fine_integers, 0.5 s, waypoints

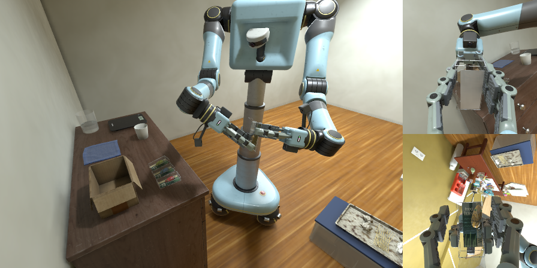R 594 -19 192, 1 81 -58, -91 -23 -35, 64. L 573 -3 234, 17 -97 18, -91 -22 -35, 41. Camera 1094 -26 514, -83 -24 -50, -26 96 -4
59388,-1853,19156,-18996,12236,6139,6430,57318,-255,23368,10340,-12627,17086,4143

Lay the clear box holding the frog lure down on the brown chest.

59405,-1843,19120,-18991,12245,6124,3831,57317,-255,23376,10337,-12628,17086,3898
